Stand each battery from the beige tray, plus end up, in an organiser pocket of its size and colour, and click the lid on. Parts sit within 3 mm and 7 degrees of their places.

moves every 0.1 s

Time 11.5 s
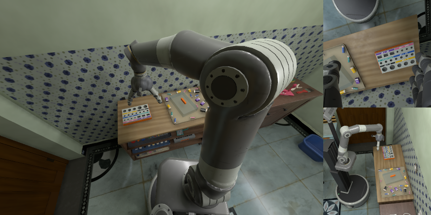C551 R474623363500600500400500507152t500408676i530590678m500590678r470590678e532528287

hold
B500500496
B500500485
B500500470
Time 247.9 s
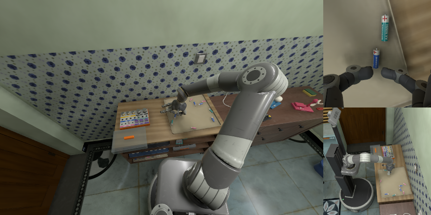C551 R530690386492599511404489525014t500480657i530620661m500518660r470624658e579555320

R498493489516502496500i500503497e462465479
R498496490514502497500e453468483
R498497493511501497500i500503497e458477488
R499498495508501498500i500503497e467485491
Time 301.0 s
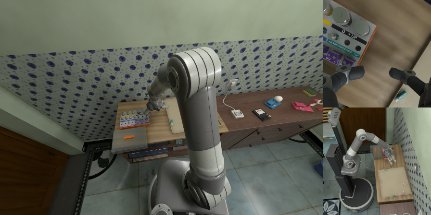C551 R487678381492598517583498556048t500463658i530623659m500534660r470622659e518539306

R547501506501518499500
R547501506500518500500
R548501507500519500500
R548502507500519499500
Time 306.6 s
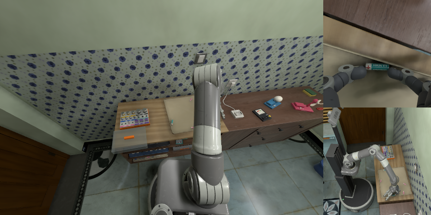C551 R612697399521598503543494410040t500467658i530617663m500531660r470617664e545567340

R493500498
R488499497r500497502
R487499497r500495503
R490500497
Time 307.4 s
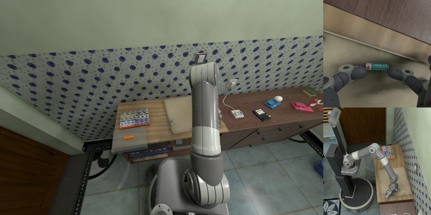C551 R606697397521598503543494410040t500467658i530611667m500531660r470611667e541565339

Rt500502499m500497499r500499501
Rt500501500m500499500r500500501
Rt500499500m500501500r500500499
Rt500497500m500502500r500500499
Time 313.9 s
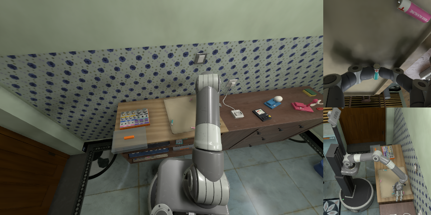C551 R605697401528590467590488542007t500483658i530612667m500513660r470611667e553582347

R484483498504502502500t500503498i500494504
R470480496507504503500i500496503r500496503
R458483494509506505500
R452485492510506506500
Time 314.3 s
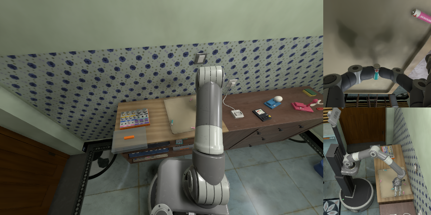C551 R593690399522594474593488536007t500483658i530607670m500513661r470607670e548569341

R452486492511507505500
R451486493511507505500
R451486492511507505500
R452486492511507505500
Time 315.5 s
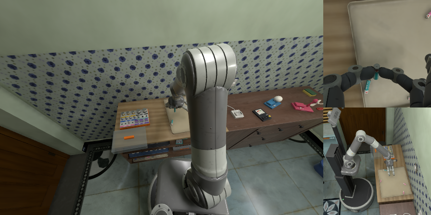C551 R525675390505596527600495498007t500483658i530607671m500513661r470606670e525536306

R462497494509506501500e477496482
R467498495508505501500e474499484
R469498496508504500500e471501484
R471499495508504499500e468503483
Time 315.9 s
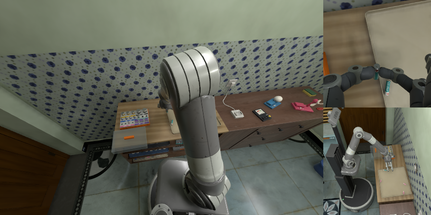C551 R512674388507593537600496491007t500483658i530607671m500513661r470606670e513536298

R472500495507505499500
R471500496507505500500
R471499496508504500500
R472500495508504499500
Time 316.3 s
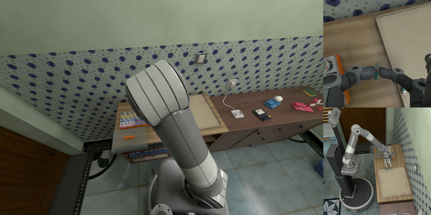C551 R498674386511587548599497483007t500483658i530607671m500513661r470606670e498539289

R472500495507505499500
R469500496508505499500
R465500496509505498500
R462500494510506498500
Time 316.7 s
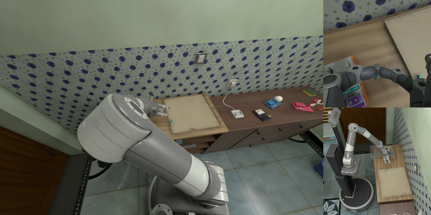C551 R486674385515582555597498476007t500483658i530607671m500513661r470606670e479548276

R458501493511506498500
R458504493511506498500
R470510496507505498500
R487515499503502499500
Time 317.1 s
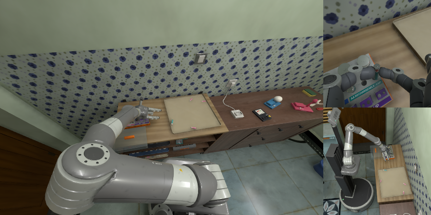C551 R469676383523573565594499467007t500483658i530607671m500513661r470606670e461566259

R499511501
R502504500
hold
R500500499
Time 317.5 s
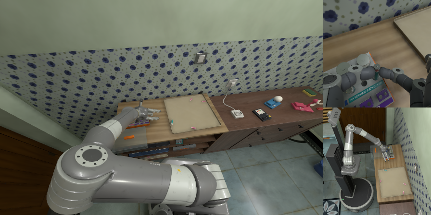C551 R469678382523572565594500467007t500483658i530607671m500513661r470606670e459568259

R500501500
R500504500i500502499m500497499r500501499
R500507500500500499500t500502499i500503498r500503498
R500509500i500504497r500504497
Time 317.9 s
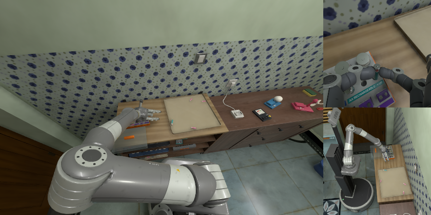C551 R469680382524572565594499467007t500483658i530609669m500513661r470608669e458570259

R499508500i500505496r500505497
R500506500m500498499r500505497
R500504500i500504497r500505497
R500503500503500499500i500503498
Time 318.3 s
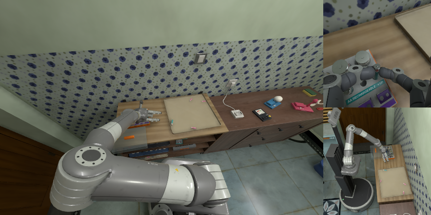C551 R469683382524572565594499467007t500483658i530614666m500513661r470614666e457572259

R500502500506500497500t500501499i500503498r500502498
R500502499507500497500r500502498e486531476
R499503497505500499500
R499502497497500501500
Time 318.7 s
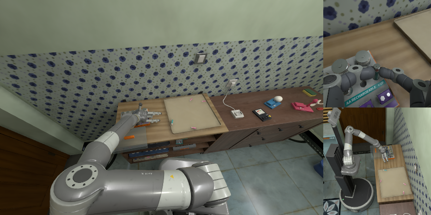C551 R468684382526566570594499467007t500483658i530616664m500513661r470616664e452582252

R500501496489500503500i500501499r500501499
R500500497486500505500
R499499497485500506500i500501499
R498499497484500506500i500501499r500501500
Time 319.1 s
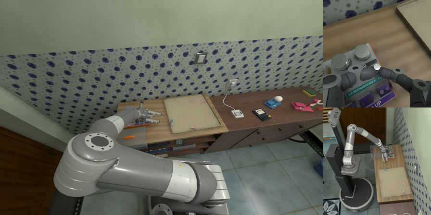C551 R468684380521581555594498467007t500483658i530617663m500513661r470617663e461566265

R499499498484500506500
R499499499484500506500
R500499499484500506500
R500502500485500505500
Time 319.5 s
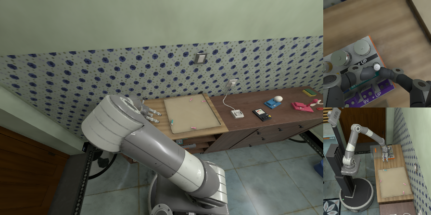C551 R467685379514593535594498467007t500483658i530617663m500513661r470618663e474554282

R501505501486500505500
R501506501487500505500
R501505501488500505500
R500503501492500503500
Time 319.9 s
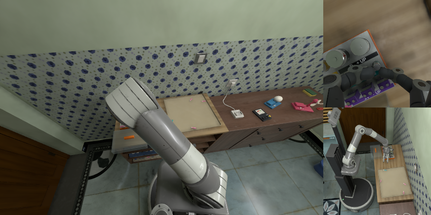C551 R467687379508598517594498467007t500483658i530617663m500513661r470618663e482553296

hold
hold
hold
hold
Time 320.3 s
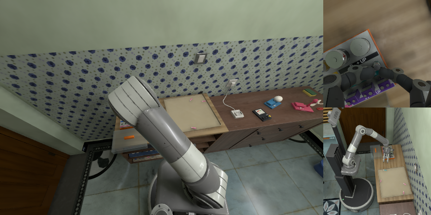C551 R467687379507598516595498467007t500483658i530617663m500513661r470618663e483553297

hold
R501500499
hold
hold
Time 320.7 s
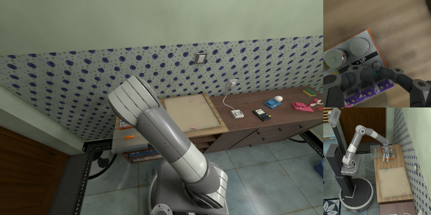C551 R467687379507598516595498467006t500483658i530617663m500513661r470618663e483553297

hold
Rm500499500
Rt500499500m500500501
Rt500498500m500502500
Rt500497500m500503500
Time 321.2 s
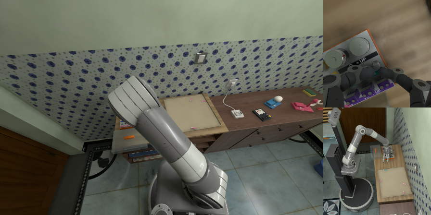C551 R467687379507598516595498467008t500482658i530617663m500514661r470618663e483553297

Rt500498500i500502499m500504499r500502499
Rt500499500i500504497r500504496
Ri500505496r500505496
Ri500504496r500505496
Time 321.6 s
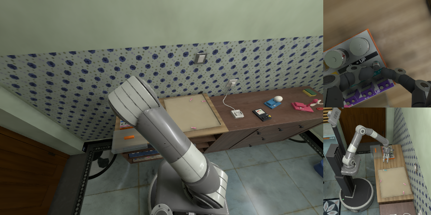C551 R467687379507598516595498467013t500481658i530622660m500517660r470619662e483553297

R501494500500501501500i500503497r500505496
R502484500i500502498r500504496
R513481504500503499500i500502499m500499500r500502498
R531485511501507498500r500502498
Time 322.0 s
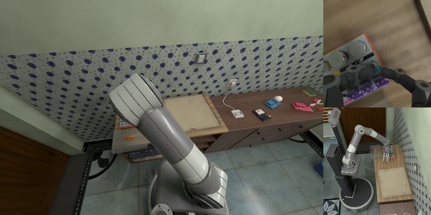C551 R472681380508598516593498464013t500481658i530625657m500517660r470622660e485550296

R544492517502511498500r500504496
R549497519502512498500
R549500518502512498500
R549500518502512497500
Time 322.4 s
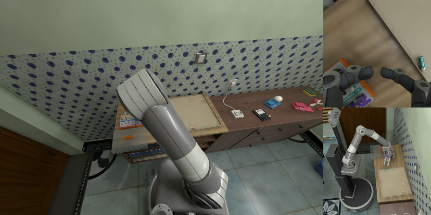C551 R493680388514598517585497447012t500481658i530625657m500516660r470622659e489549300

R549500518501512497500
R548500518501512497500
R549500519502512497500
R549501519502512497500
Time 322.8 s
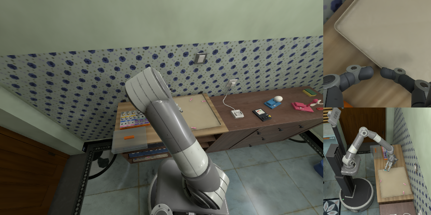C551 R515680396521596516574495433012t500481658i530625657m500516660r470622659e491552307

R549502518501512497500
R549502518501512496500
R549502518501512496500
R548503519501512497500
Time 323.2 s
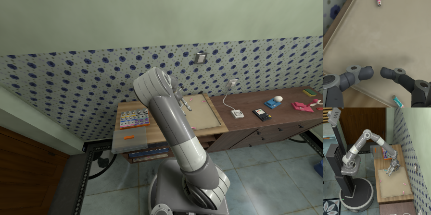C551 R537681404528595512559492420012t500481658i530625657m500516660r470622659e494558317

R549503519501512497500
R549504519501512497500
R548504518501512497500
R549504518501511496500
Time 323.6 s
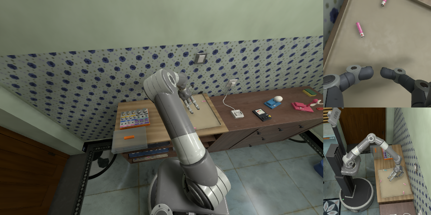C551 R558683412534594507543491410012t500481658i530625657m500516660r470622659e499567328

R549505519501511496500
R548505519500512497500
R549505519500512497500
R549506519500511497500
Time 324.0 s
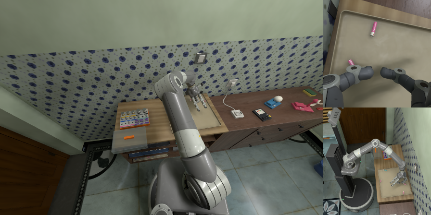C551 R580685421540592499525488404012t500481658i530625657m500516660r470622659e508580341

R548506518500511497500
R547505518500511497500
R538507514501509497500
R523511508501505498500
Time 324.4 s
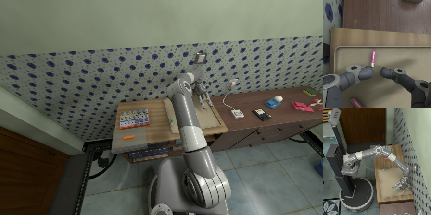C551 R598689427543590493510487401012t500481658i530625657m500516660r470622659e522594350

R510510504
R503505502
R500501501500500500500
hold
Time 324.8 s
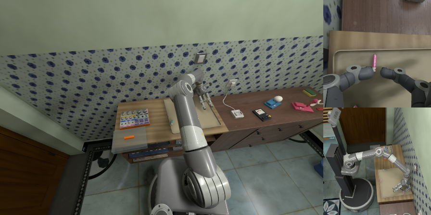C551 R600691428543590492509487401012t500481658i530625657m500516660r470622659e525597352

hold
hold
R500507500
R499514500
R499515501500501500500
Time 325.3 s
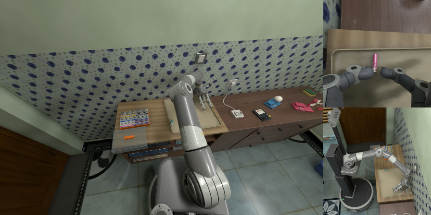C551 R600694428543590492509487401012t500481658i530625657m500516660r470622659e525599352

R500510501
R500508500
R500507499
R500504500
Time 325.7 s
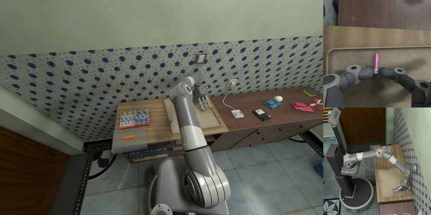C551 R599697428543590492508487401012t500481658i530625657m500516660r470622659e525601353

hold
hold
Rt500504500m500496500r500503497
Rt500505500m500495500
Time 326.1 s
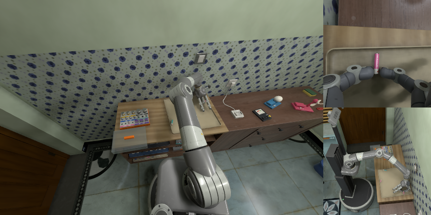C551 R600698428543590492508487401009t500482658i530625657m500515660r470622660e525602353

Rm500495500
Rt500504500m500495500
Rt500504500m500495500
Rt500500499m500498498r500503497
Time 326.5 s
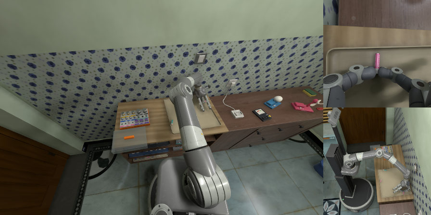C551 R600698428543590492508487401003t500486659i530625657m500511662r470621660e525602353

Ri500498502r500501499
R500501500i500496503r500500499
Ri500496503m500498499r500500499
Ri500497503r500501499
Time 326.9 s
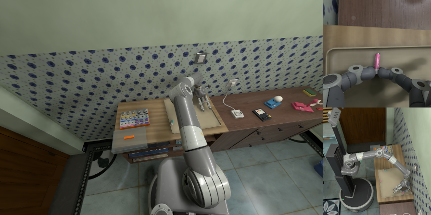C551 R600698428543590492508487401003t500484658i530620660m500511660r470616664e525602353

Ri500495504
hold
hold
hold
hold
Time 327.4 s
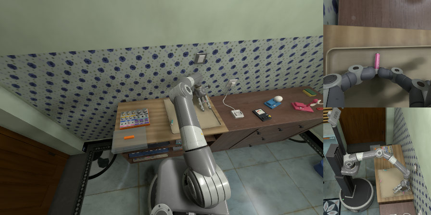C551 R599698428543590492508487401003t500484658i530616664m500511660r470616664e525602353

hold
R500499500t500502499i500499501m500498499r500503498
R499497500500499500500i500498501
R495490498500496501500r500502498
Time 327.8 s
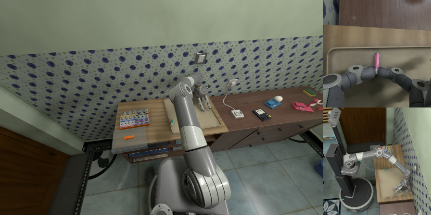C551 R599697428543590492510487401003t500484658i530614665m500511660r470618663e525601353

R489485496500493502500i500498501
R482486492500489504500r500499501
R476491490500484505500r500496503
R474493488499482505500r500497502
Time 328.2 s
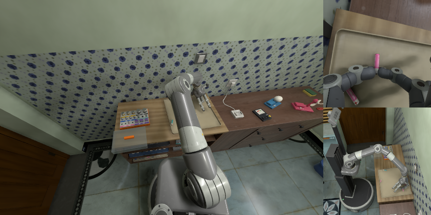C551 R590692425538593501530489405003t500485658i530613665m500511660r470616664e519589348

R473493488498483505500r500499500
R473493489498483505500r500499501
R474494490498482505500
R474494490497482505500
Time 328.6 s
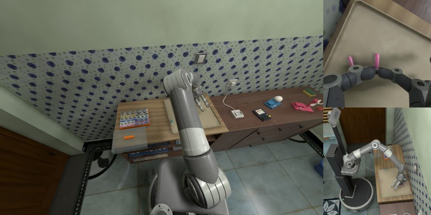C551 R578689420530595507556489418003t500485658i530613666m500511660r470615665e517575341

R473493489496483505500r500500499
R473493489496483505500
R474494489496482505500r500500499
R474494490496482505500r500499501
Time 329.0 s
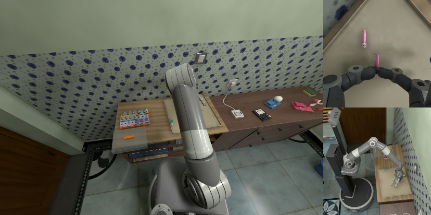C551 R566686416521597509577489437003t500485658i530613666m500511660r470614665e518565335

R474494490496483505500
R474494490495483504500
R474493490495482503500e507487491
R473494491495482503500
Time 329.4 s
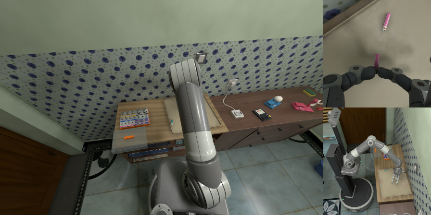C551 R554684411513599507592490461003t500485658i530613666m500511660r470613666e521558331

R474494490495483503500
R474494490494483503500
R473495490494482502500
R473495491494482502500
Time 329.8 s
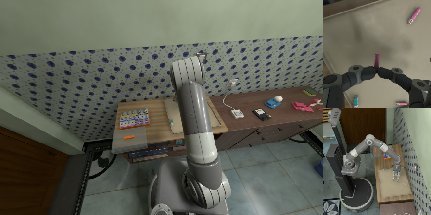C551 R542681407509600502599491488003t500485658i530613666m500511660r470613666e521554327

R473495490494483501500
R473495491495483501500
R473495491495482501500
R473496490494482500500
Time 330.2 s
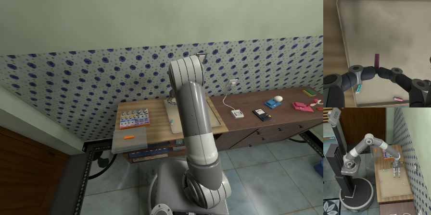C551 R530679403508600496598492516003t500485658i530613666m500511660r470613666e519553325

R473496490494482499500
R472496490494482499500
R472496491494483499500
R473497491494483499500
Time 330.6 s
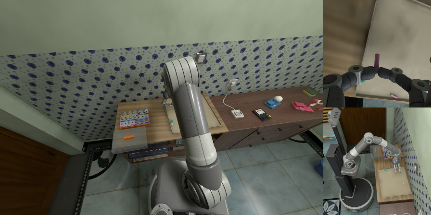C551 R518677398512599490590493543003t500485658i530613666m500511660r470613666e515553324

R473497490495482498500
R472497490495482497500
R472497490495483497500
R472498490495482497500
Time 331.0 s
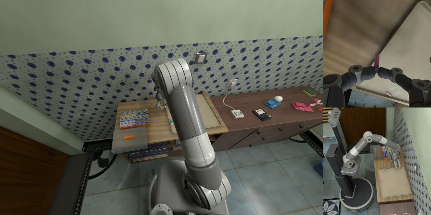C551 R506676393519597487575494566003t500485658i530613666m500511660r470613666e510554322

R473498490495482497500
R473497490496482496500
R472498490496482496500
R472499489496483496500
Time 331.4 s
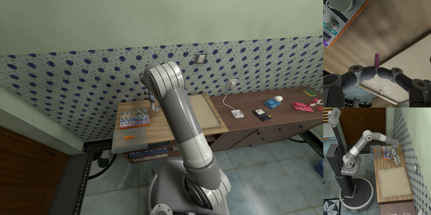C551 R494675389528595488553495585003t500485658i530613666m500511660r470613666e503555320

R473499489497483496500
R472498489497482495500
R472498489497482495500
R472499490498482495500
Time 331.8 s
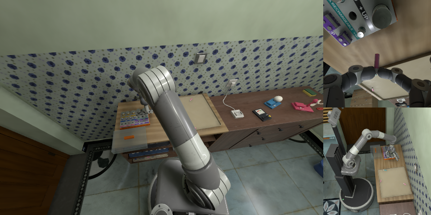C551 R482674384538592493528496596003t500485658i530613666m500511660r470613666e496557317

R473499490498482495500
R473500489499482495500
R473500489499483494500
R473500488499483494500
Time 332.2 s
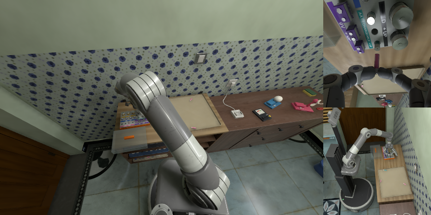C551 R470674380546589502500497600003t500485658i530613666m500511660r470613666e488559312

R472500489500482495500
R473500489500482495500
R473499488501482494500
R473500488501482494500
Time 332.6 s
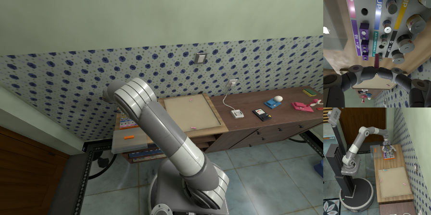C551 R458674375551584517472498596003t500485658i530613666m500511660r470613666e481560306

R473500488501482495500
R473500489502482495500
R474500489502482495500
R474500488502482495500
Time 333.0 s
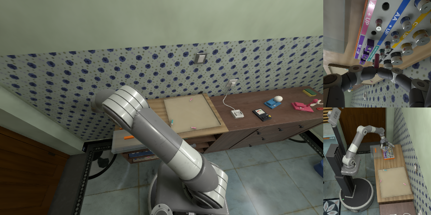C551 R446674370551580532447499585003t500485658i530613666m500511660r470613666e475562299

R474499488503482495500
R473499488503482496500
R474500488503482496500
R475502489504483496500
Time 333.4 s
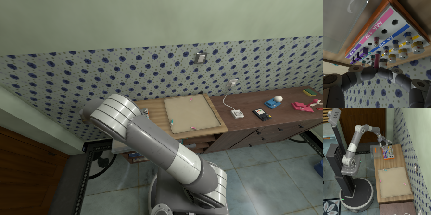C551 R435674366545575547428500569003t500485658i530613666m500511660r470613666e471562291

R477504490504484497500
R485510493502489498500
R494515497501495499500
R498511499
